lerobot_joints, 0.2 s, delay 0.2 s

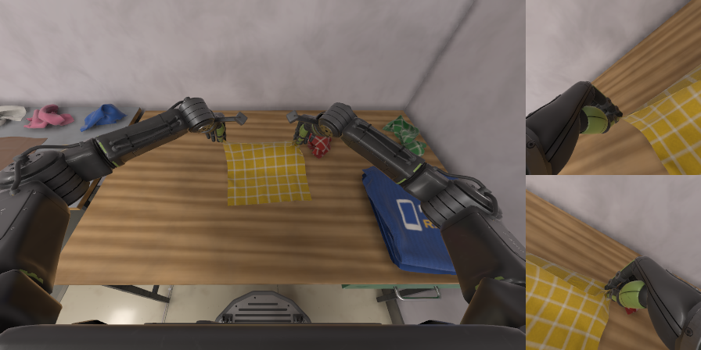R joints 58 32 -59 88 38 -63 53, 620 -122 904, 9 20 -97, 100 0 9, 0, tips 14 47 124, 23 55 127, 4 44 123, -12 47 121, -28 49 109. L joints 72 34 -78 88 39 -67 61, 619 142 911, 9 1 -100, -100 -1 -9, 0, tips 13 -49 123, 22 -52 126, 4 -49 125, -13 -47 121, -27 -49 109. Torso joints 422. Base. Head 0 52. Camera 99 0 1383, 61 0 -79, 0 -100 0
{"right_j1.pos": 57.9, "right_j2.pos": 31.9, "right_j3.pos": -59.2, "right_j4.pos": 87.8, "right_j5.pos": 37.7, "right_j6.pos": -63.3, "right_j7.pos": 53.2, "right_grip.pos": 0, "right_thumb_x.pos": 13.6, "right_thumb_y.pos": 46.7, "right_thumb_z.pos": 124.0, "right_index_x.pos": 22.7, "right_index_y.pos": 55.3, "right_index_z.pos": 127.0, "right_middle_x.pos": 3.7, "right_middle_y.pos": 44.2, "right_middle_z.pos": 123.2, "right_ring_x.pos": -12.1, "right_ring_y.pos": 46.9, "right_ring_z.pos": 121.3, "right_little_x.pos": -28.0, "right_little_y.pos": 48.8, "right_little_z.pos": 109.2, "left_j1.pos": 71.9, "left_j2.pos": 33.5, "left_j3.pos": -78.3, "left_j4.pos": 88.3, "left_j5.pos": 38.8, "left_j6.pos": -67.4, "left_j7.pos": 60.5, "left_grip.pos": 0, "left_thumb_x.pos": 13.4, "left_thumb_y.pos": -48.8, "left_thumb_z.pos": 122.6, "left_index_x.pos": 22.4, "left_index_y.pos": -51.6, "left_index_z.pos": 126.1, "left_middle_x.pos": 3.9, "left_middle_y.pos": -49.4, "left_middle_z.pos": 125.4, "left_ring_x.pos": -12.7, "left_ring_y.pos": -46.9, "left_ring_z.pos": 121.4, "left_little_x.pos": -27.4, "left_little_y.pos": -49.0, "left_little_z.pos": 109.5, "t1.pos": 421.8, "forward.pos": 0.0, "left.pos": 0.0, "turn_left.pos": 0.0, "pan.pos": 0.0, "tilt.pos": 52.1}

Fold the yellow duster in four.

{"right_j1.pos": 55.3, "right_j2.pos": 34.8, "right_j3.pos": -59.4, "right_j4.pos": 93.8, "right_j5.pos": 34.6, "right_j6.pos": -63.0, "right_j7.pos": 54.9, "right_grip.pos": 0, "right_thumb_x.pos": 21.2, "right_thumb_y.pos": 85.6, "right_thumb_z.pos": 100.0, "right_index_x.pos": 18.6, "right_index_y.pos": 27.4, "right_index_z.pos": 113.5, "right_middle_x.pos": 5.4, "right_middle_y.pos": 37.7, "right_middle_z.pos": 119.3, "right_ring_x.pos": -12.1, "right_ring_y.pos": 47.0, "right_ring_z.pos": 121.4, "right_little_x.pos": -27.9, "right_little_y.pos": 49.5, "right_little_z.pos": 109.2, "left_j1.pos": 69.3, "left_j2.pos": 35.4, "left_j3.pos": -78.6, "left_j4.pos": 96.0, "left_j5.pos": 33.2, "left_j6.pos": -70.8, "left_j7.pos": 67.2, "left_grip.pos": 0, "left_thumb_x.pos": 20.6, "left_thumb_y.pos": -83.0, "left_thumb_z.pos": 100.6, "left_index_x.pos": 18.2, "left_index_y.pos": -25.2, "left_index_z.pos": 112.9, "left_middle_x.pos": 5.0, "left_middle_y.pos": -37.8, "left_middle_z.pos": 118.7, "left_ring_x.pos": -12.6, "left_ring_y.pos": -46.4, "left_ring_z.pos": 121.1, "left_little_x.pos": -27.4, "left_little_y.pos": -49.7, "left_little_z.pos": 109.5, "t1.pos": 421.8, "forward.pos": -0.1, "left.pos": 0.1, "turn_left.pos": 0.0, "pan.pos": 0.0, "tilt.pos": 52.0}
